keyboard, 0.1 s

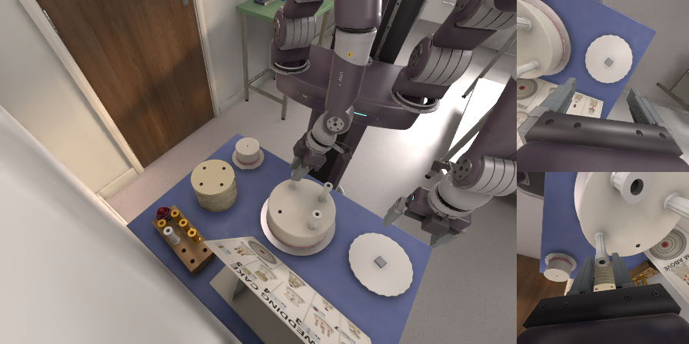R 116 577 429, -32 95 -1, 1 -1 -100, 34. L 356 519 218, 0 100 0, 88 0 -47, 94. Base. Camera 765, 0 80 60, 100 0 0

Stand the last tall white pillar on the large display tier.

R> a11 r7 s11 q3
